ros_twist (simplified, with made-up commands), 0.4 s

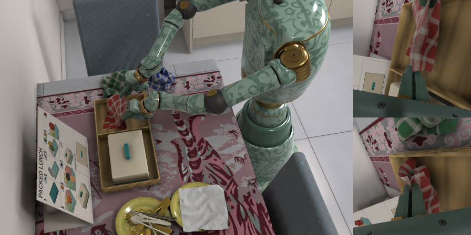R 692 -72 96, 69 9 -71, -72 1 -70, 3. L 692 54 95, 67 -27 -69, -71 0 -70, 2. Base. Camera 675 1277 1629, -10 -61 -79, -98 19 -1

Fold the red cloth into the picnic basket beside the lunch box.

right_twist: {linear: {x: -0.053, y: -0.001, z: -0.069}, angular: {x: 0.00, y: 0.19, z: 0.00}}
right_gripper: {position: 0.001}
left_twist: {linear: {x: -0.055, y: 0.001, z: -0.070}, angular: {x: -0.02, y: 0.19, z: -0.01}}
left_gripper: {position: 0.001}
cmd_vel: {linear: {x: 0.000, y: 0.000}, angular: {z: 0.000}}
